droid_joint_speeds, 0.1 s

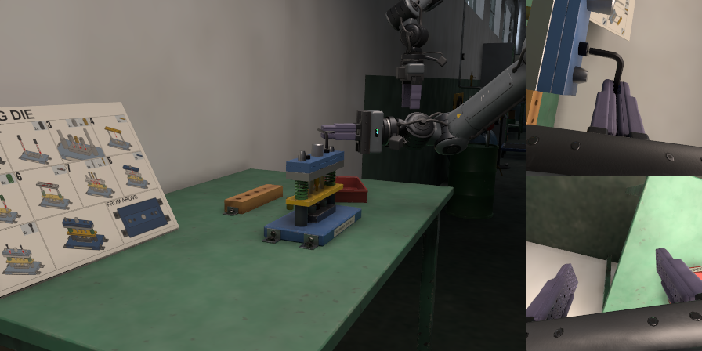R joints 48 73 -84 133 -71 -32 144, 245 -306 1091, 0 0 -100, 0 100 0, 94. L joints 13 15 -68 64 68 -5 -52, 544 163 1048, 99 13 0, 0 0 100, 6. Torso joints 702. Base. Camera 650 1328 1160, 3 -98 -18, -100 -3 0

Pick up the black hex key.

[0.00, 0.00, 0.00, 0.00, 0.00, 0.00, 0.00, 0.00, 0.00, -0.03, 0.01, -0.06, 0.00, 0.03, 0.03, 1.00, 0.000, 0.000, 0.000, 0.00]
